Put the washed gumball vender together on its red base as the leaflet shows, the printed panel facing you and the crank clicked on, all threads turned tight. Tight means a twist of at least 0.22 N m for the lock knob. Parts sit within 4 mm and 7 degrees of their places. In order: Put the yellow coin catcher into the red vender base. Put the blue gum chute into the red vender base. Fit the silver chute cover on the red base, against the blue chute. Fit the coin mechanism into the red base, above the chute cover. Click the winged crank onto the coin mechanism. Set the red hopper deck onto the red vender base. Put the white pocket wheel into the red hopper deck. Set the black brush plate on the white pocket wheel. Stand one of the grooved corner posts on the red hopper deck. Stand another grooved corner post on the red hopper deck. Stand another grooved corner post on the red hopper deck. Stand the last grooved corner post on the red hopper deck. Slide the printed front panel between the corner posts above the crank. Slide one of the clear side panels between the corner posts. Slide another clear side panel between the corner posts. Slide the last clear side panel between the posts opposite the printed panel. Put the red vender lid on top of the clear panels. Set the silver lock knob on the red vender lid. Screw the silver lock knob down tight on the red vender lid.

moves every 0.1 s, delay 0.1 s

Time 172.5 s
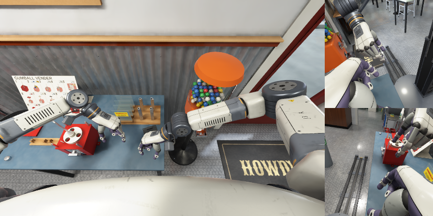C555 R483653290486589456404499527028t515517625i515576626m507543574r490540566l479539560e589580314 L446644306503591458400502498046t515495624i515410625m506457575r490460566l478461559e370585267 E500556

R500499486 L522544535508493501500t500497500i500505500
L522545535508493501500t500495500i500505500
L522545535508493501500t500501500i500501500
L522546535508493501500m500500501e529523518
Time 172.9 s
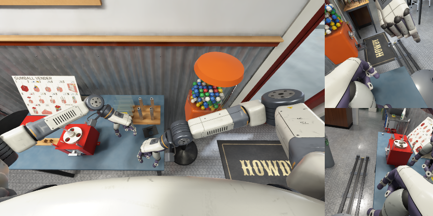C555 R483653283486589456404498527028t515517625i515576626m507543574r490540566l479539560e591585311 L454661319505594467401502489039t515490624i515415625m506457574r490460566l478461559e379596274 E500556

L522545535508493502500i500499500
L522545535508493502500
L523545535508493503500
L522545535508493503500
